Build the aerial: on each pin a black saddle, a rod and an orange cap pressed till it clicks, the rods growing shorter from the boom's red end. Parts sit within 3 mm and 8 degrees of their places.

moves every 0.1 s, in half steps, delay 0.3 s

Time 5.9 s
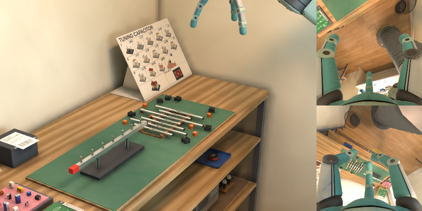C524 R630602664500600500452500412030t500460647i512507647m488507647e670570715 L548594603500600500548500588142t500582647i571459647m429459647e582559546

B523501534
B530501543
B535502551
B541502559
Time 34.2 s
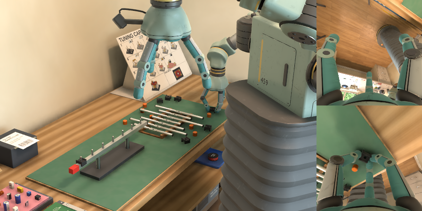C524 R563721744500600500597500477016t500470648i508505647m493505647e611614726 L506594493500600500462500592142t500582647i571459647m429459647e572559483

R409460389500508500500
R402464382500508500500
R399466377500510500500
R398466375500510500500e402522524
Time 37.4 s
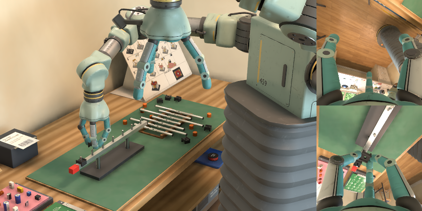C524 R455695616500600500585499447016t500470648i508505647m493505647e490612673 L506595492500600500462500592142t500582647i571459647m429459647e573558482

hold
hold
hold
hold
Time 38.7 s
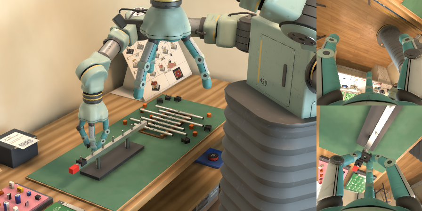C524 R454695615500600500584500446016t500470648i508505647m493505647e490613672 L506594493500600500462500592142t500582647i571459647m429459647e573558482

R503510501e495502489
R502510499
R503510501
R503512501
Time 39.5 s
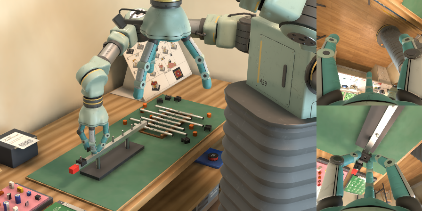C524 R454699616500600500584500446016t500470648i508505647m493505647e490614671 L506594493500600500462500592142t500582647i571459647m429459647e573559483

R502512499
R502512499
R503512501
R503508501
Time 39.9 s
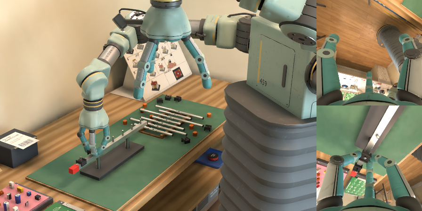C524 R454702616500600500584500446016t500470648i508505647m493505647e489615671 L506594493500600500462500592142t500582647i571459647m429459647e573559483

hold
R503500501
hold
hold
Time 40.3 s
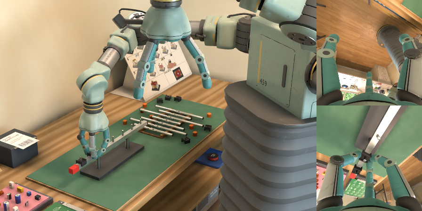C524 R454704616500600500584500446016t500470648i508505647m493505647e489617671 L506594493500600500462500592142t500582647i571459647m429459647e573559483

hold
Rt500493500i503502500m497502500
Rt500494499
Rt500496498i503502500m497502500
Rt500494499i504502500m496502500
Rt500491500i502501500m498501500
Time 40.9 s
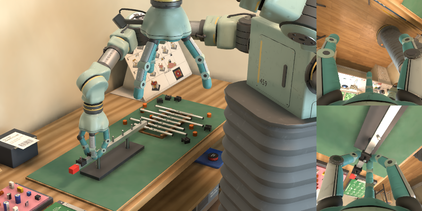C524 R454704616500600500584500446019t500468648i509506647m492506647e489617670 L506594493500600500462500592142t500582647i571459647m429459647e573559483

Rt500494501i501500500m499500500
Rt500498500
Rt500502500
hold
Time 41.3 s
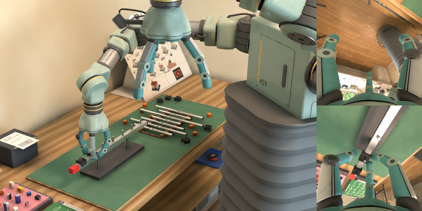C524 R454704616500600500584500446030t500459647i512508647m489508647e489617671 L506594493500600500462500592142t500582647i571459647m429459647e573559483

Rm499499500
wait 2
R504476500
R504452500500498500500
R504416500500496500500
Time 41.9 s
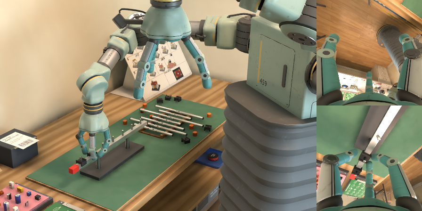C524 R454704616500600500584500446029t500460647i512507647m488507647e489617671 L506594493500600500462500592142t500582647i571459647m429459647e573559483

R507394507500490500500
R520400544500480500500
R536422586500468500500
R550452624502458499500
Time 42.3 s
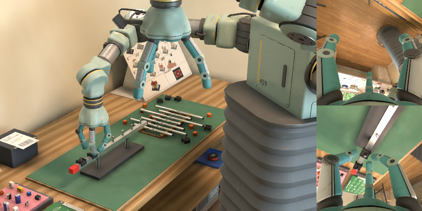C524 R454699616500600500584500446029t500460647i512507647m488507647e490614671 L506594493500600500462500592142t500582647i571459647m429459647e573559483

R557474643500454500500
R560490651502452499500
R561500653500452500500
R560508651501452497500
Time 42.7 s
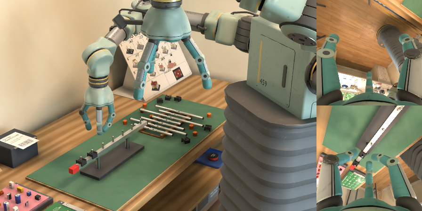C524 R458686627499600500592501461029t500460647i512507647m488506647e494606682 L506594492500600500462500592142t500582647i571459647m429459647e573559483

R561512650502452499500
R560514648502452499500
R561516650500452500500
R561518650500452500500
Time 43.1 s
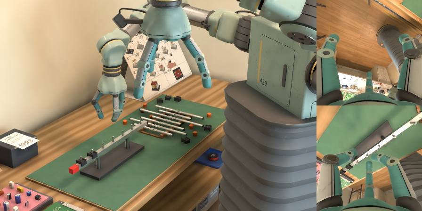C524 R467686651500600500599500484029t500460647i512507647m488506647e508607702 L506594493500600500462500592142t500582647i571459647m429459647e573559483

R561520650500452500500
R561520650502452499500
R560520648502452499500
R558522649502452499500
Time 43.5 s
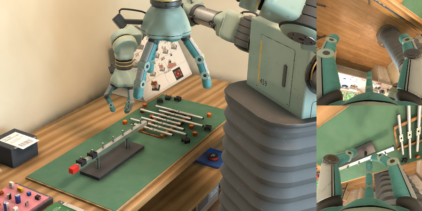C524 R475689673500600500600500509029t500460647i512507647m488506647e525611717 L506594493500600500462500592142t500582647i571459647m429459647e573559483

R558522649500452500500
R560524651500452500500
R561524650500450500500
R561524650501450502500
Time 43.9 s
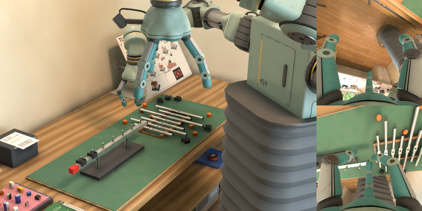C524 R484693696500600500594500533029t500460647i512507647m488506647e543617727 L506594493500600500462500592142t500582647i571459647m429459647e573559483

R561524650503450501500e568504512
R560524651503452501500e559504508
R558524649503452501500e548502506
R558526649500452500500e533502504
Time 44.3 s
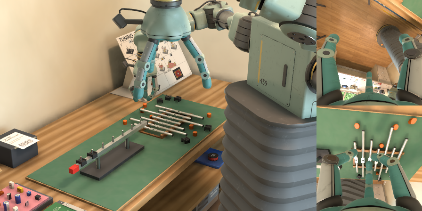C524 R492697718500600499583500556029t500460647i512507647m488506647e558620731 L506594493500600500462500592142t500582647i571459647m429459647e572559483

R560526648500452500500e524502502
R558526649500450500500e509506499
R560526648501450502500
R558530649501450502500
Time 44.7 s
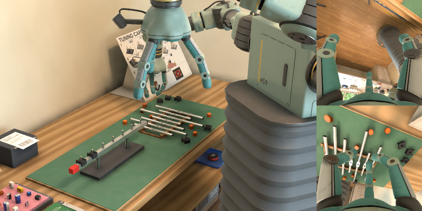C524 R501701741500600500567500574029t500460647i512507647m488506647e567620732 L506595493500600500462500592142t500582647i571459647m429459647e572559482

R558532645503452501500
R550534629503458501500e444536489
R541534606503464501500e438546484
R529530571503472501500
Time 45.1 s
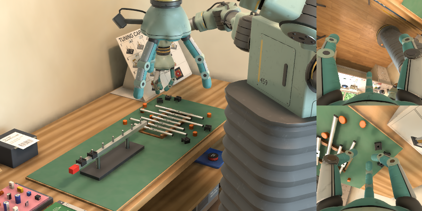C524 R509706763500600499547501588029t500460647i512507647m488506647e568621732 L506594493500600500462500592142t500582647i571459647m429459647e572559482

R518526541503480501500
R510518517
R505512504e487522494
R504504500500496500500
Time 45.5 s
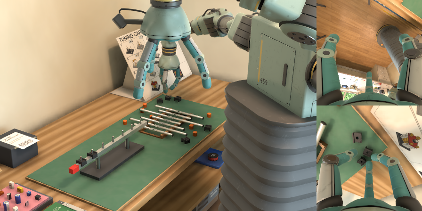C524 R515712779500600499530501596029t500460647i512507647m488506647e560627730 L506594493500600500462500592142t500582647i571459647m429459647e572559482

R506500499500498500500
R503498498
hold
hold
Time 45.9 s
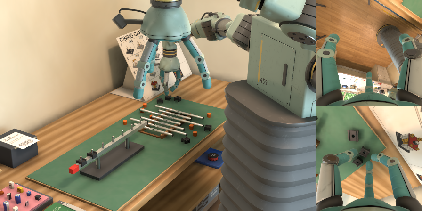C524 R515714781500600500526500597029t500460647i512507647m488506647e557630729 L506594493500600500462500592142t500582647i571459647m429459647e572559482

hold
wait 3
R505494497
hold
hold
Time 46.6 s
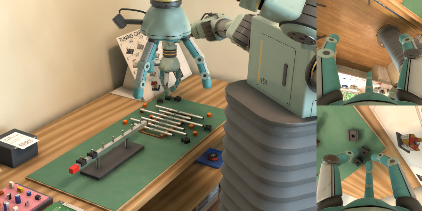C524 R515714781500600500525500597029t500460647i512507647m488506647e557631729 L506594493500600500462500592142t500582647i571459647m429459647e572559482

hold
hold
R503508498
R506522499
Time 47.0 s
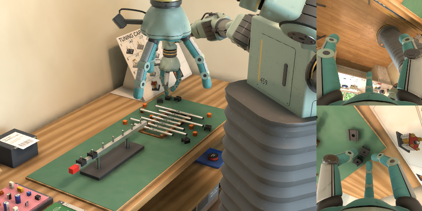C524 R516714781500600500525500597029t500460647i512507647m488506647e558631729 L506594493500600500462500592142t500582647i571459647m429459647e572559482

R506532499
R504534500
R503528498
R502518496
hold
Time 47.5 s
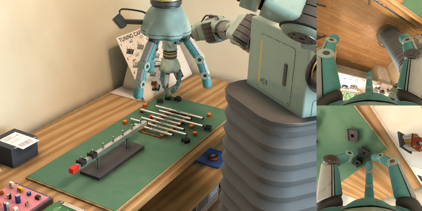C524 R516717781500600500525500597029t500460647i512507647m488506647e557634728 L506594493500600500462500592142t500582647i571459647m429459647e572559482

R504502495
hold
hold
hold
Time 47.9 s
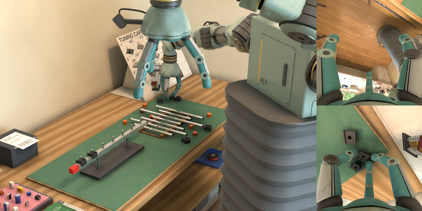C524 R516721781500600500525500597029t500460647i512507647m488506647e555640726 L506594493500600500462500592142t500582647i571459647m429459647e572559482

Rt500508500i497498500m504498500
Rt500507500
Rt500507500i497498500
Rt500507500i497498500m503499500
Rt500507500m503498499
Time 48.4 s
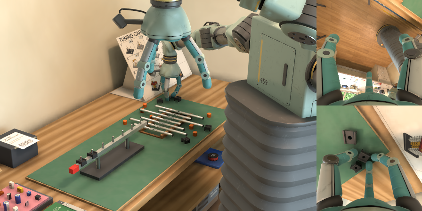C524 R516721781500600500525500597028t500462647i512507647m488506647e555640726 L506594493500600500462500592142t500582647i571459647m429459647e572559482

Rt500507500i497498499m505497498
Rt500509499i496496498m505495497
Rt500511497i495495497m506493496
Rt500513496i495494497m505492496
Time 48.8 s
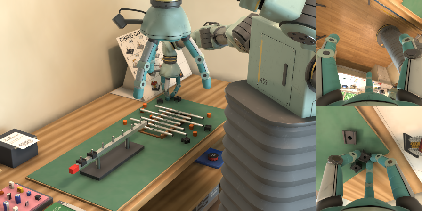C524 R516721781500600500525500597019t500469648i509506648m492506648e555640726 L506594493500600500462500592142t500582647i571459647m429459647e572559482

Ri495493496m504491496
Rt500513496i495492496
hold
hold
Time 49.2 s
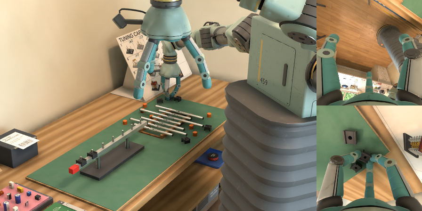C524 R516721781500600500525500597017t500470648i508506647m493506647e555640726 L506594493500600500462500592142t500582647i571459647m429459647e572559482

R503476498e512494504
R502452496e527478514
R500420488e549460522
R496398479500498500500
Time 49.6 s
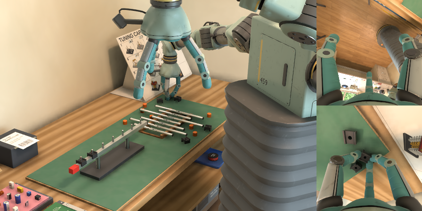C524 R516721781500600500525500597016t500470648i508505647m493505647e555640726 L506594493500600500462500592142t500582647i571459647m429459647e572559482

R486388450500490500500
R475388421500480500500
R463396394500470500500e560450515
R456408374500464500500e540462511
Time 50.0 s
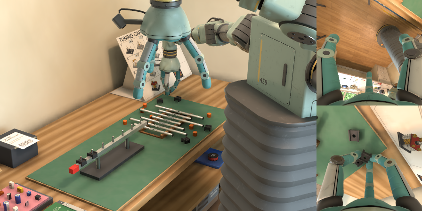C524 R515713780500600500525500597016t500470648i507505647m493505647e561635729 L506594493500600500462500592142t500582647i571459647m429459647e572559482

R452424363500462500500e525474506
R449436355500462500500e507482503
R449450351500464500500
R448460349500464500500
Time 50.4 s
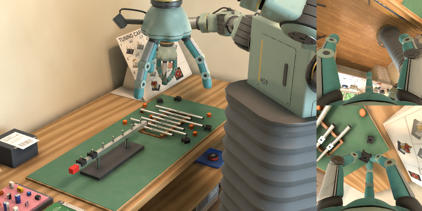C524 R511697767500600500513500599016t500470648i507505647m493505647e571627732 L506595493500600500462500592142t500582647i571459647m429459647e572559482

R447470347498462501500
R446476346497462499500e444490497
R446482346497462499500e433490494
R446484346497462499500e422488491
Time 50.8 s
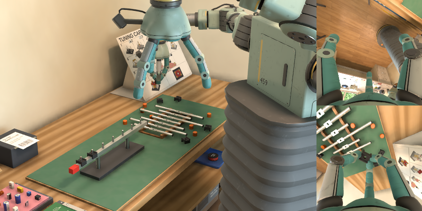C524 R502689745500600501494499600016t500470648i507505647m493505647e572624732 L506594493500600500462500592142t500582647i571459647m429459647e572559483

R446486346500464500500e413482488
R446490346500464500500e405480483
R447492345500464500500
R447494345498462501500
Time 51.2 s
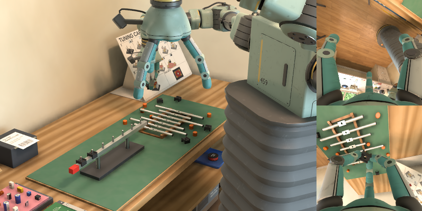C524 R494686723500600500475500597016t500470648i507505647m493505647e564622732 L506594493500600500462500592142t500582647i571459647m429459647e572559482

R446494346498462501500
R446496346498462501500
R446496346498462501500
R447498345498462501500
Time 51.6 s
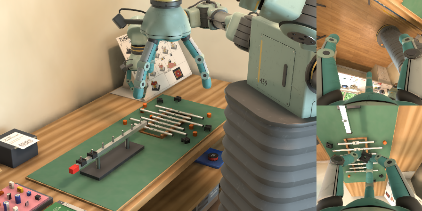C524 R485685700500600501457499590016t500470648i507505647m493505647e549619729 L506594493500600500462500592142t500582647i571459647m429459647e572559483

R447500345498462501500e366454411
R447500345498464501500
R446502346500464500500
R448504349500464500500
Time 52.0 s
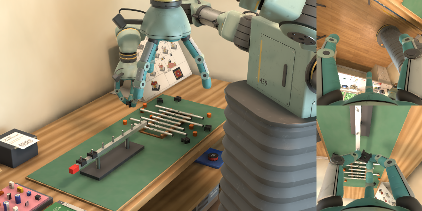C524 R476685677500600500440500580016t500470648i507505647m493505647e530612721 L506594493500600500462500592142t500582647i571459647m429459647e572559483

R458524378500466500500
R473542413498470501500
R488552453498478501500
R497548480498484501500
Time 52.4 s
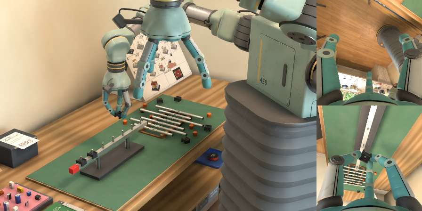C524 R468686654500600501426500567016t500470648i507505647m493505647e511607706 L506594493500600500462500592142t500582647i571459647m429459647e573558482

R501532495
R503518501
R502508499
R502502499500498500500
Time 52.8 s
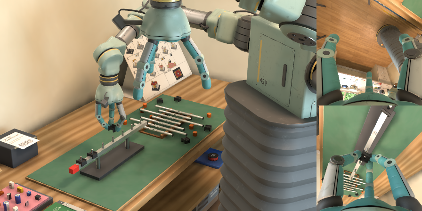C524 R464693643500600500417500556016t500470648i507505647m493505647e503608696 L506595493500600500462500592142t500582647i571459647m429459647e573558482

hold
hold
hold
hold
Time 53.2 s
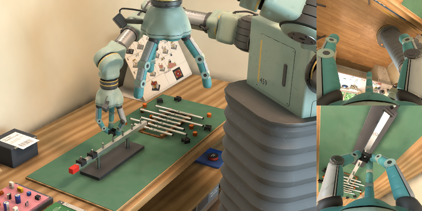C524 R464695643500600500416500555016t500470648i507505647m493505647e503609696 L506594493500600500462500592142t500582647i571459647m429459647e573558482

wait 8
R503498501
hold
hold
R503498501
R503502501
R501506502
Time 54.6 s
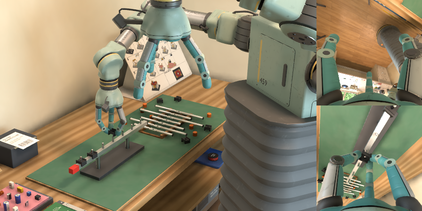C524 R464696643500600500416500554016t500470648i507505647m493505647e503610696 L506594493500600500462500592142t500582647i571459647m429459647e573558482

R501508502
R502510499
R502510499
R503512498
R503512501
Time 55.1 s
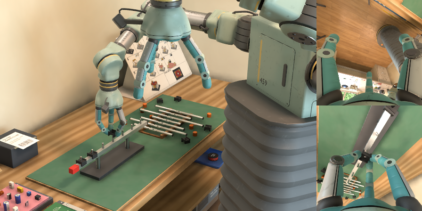C524 R464697643500600500416500554016t500470648i507505647m493505647e503610696 L506594493500600500462500592142t500582647i571459647m429459647e573558482

R504512500
R503512501
R502512499
R502512499
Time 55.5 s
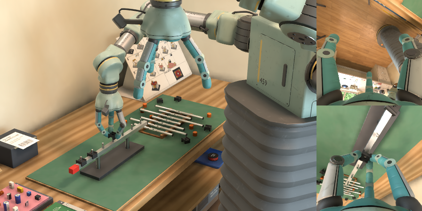C524 R464699643500600500416500554016t500470648i507505647m493505647e502611695 L506594493500600500462500592142t500582647i571459647m429459647e573558482

R502512499
R503510501
R503512501
R503512501
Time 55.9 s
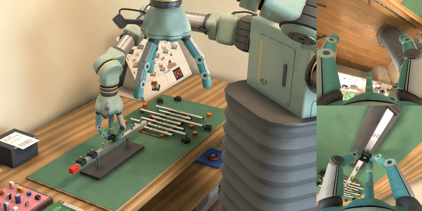C524 R464701643500600500416500554016t500470648i507505647m493505647e502612695 L506594493500600500462500592142t500582647i571459647m429459647e573558482

R503510498
R502506499
hold
hold
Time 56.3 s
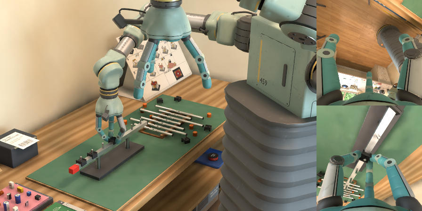C524 R464704643500600500416500554016t500470648i508505647m493505647e502613695 L506594493500600500462500592142t500582647i571459647m429459647e573558482

Rt500501499i503502500m497502500
Rt500494499
Rt500495499i503502500m497502500
Rt500495499i504501500m496501500
Rt500493499
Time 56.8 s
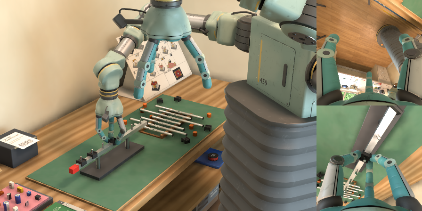C524 R464704643500600500416500554017t500470648i508506647m492506647e501614694 L506594493500600500462500592142t500582647i571459647m429459647e573558482

R504496500i501500500m499500500
Rt500496500
Rt500499500m500499500
Rt500501500
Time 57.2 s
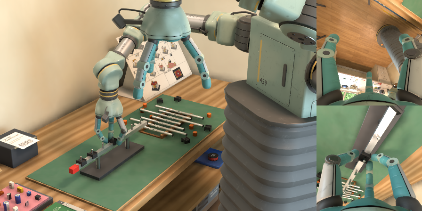C524 R463704643500600500416500554027t500463647i512507647m489507647e501614694 L506594493500600500462500592142t500582647i571459647m429459647e573558482

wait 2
R503482501
R503466501
R502442503500506500500
R504428507500514500500
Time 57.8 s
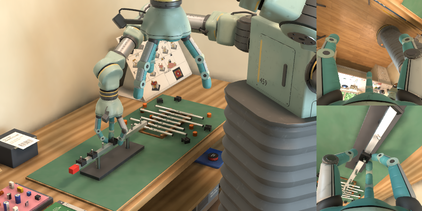C524 R464704643500600500416500554029t500460647i512507647m488507647e501614694 L506594493500600500462500592142t500582647i571459647m429459647e573558482

R514432531500526500500
R525446557500538500500
R534466582500548500500
R540480595500552500500
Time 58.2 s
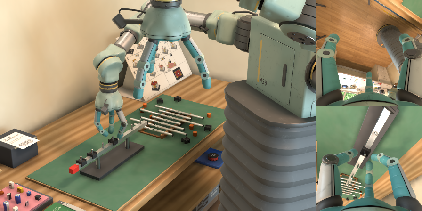C524 R464697644500600500418500557029t500460647i512507647m488507647e503611696 L506594493500600500462500592142t500582647i571459647m429459647e573558482

R541490602500554500500
R539496603500554500500
R541502602500554500500
R540504600500554500500
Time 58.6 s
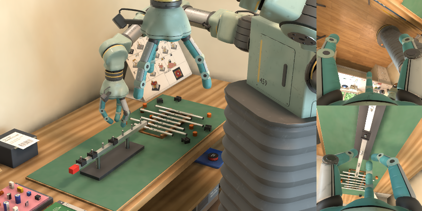C524 R468692655500600500433500575029t500460647i512507647m488507647e510610705 L506594493500600500462500592142t500582647i571459647m429459647e573558482

R541508602502554499500
R541508602502554499500
R541510602502552499500
R541510602501552502500
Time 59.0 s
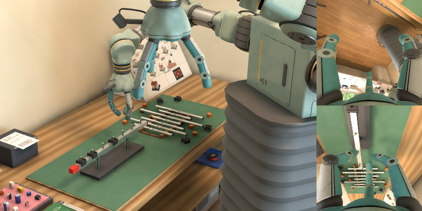C524 R473692671500600499457501590029t500460647i512507647m488507647e522612716 L506594493500600500462500592142t500582647i571459647m429459647e573558482

R541510602500552500500
R540510600500554500500
R540512600500554500500e572520526
R540512600502554499500
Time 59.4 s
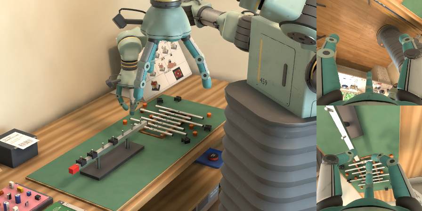C524 R479694686500600500483500599029t500460647i512507647m488507647e534615723 L506594493500600500462500592142t500582647i571459647m429459647e573559482

R540514600502554499500
R540514600502554499500
R543514601500554500500
R543514601501554502500
